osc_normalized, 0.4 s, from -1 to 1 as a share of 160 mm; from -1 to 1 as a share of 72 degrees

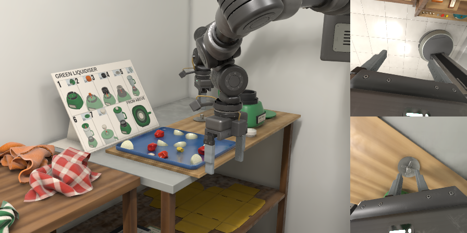R 612 -357 76, 0 0 -100, 50 -86 0, 33. L 320 401 135, 1 1 -100, -38 -93 -1, 110. Camera 76 1417 534, 33 -90 -26, -94 -35 1

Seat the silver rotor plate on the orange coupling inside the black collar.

[-0.007, -0.004, -0.207, 0.000, 0.000, 0.000, 0.40, 0.000, 0.000, 0.000, 0.000, 0.000, 0.000, -1.00]
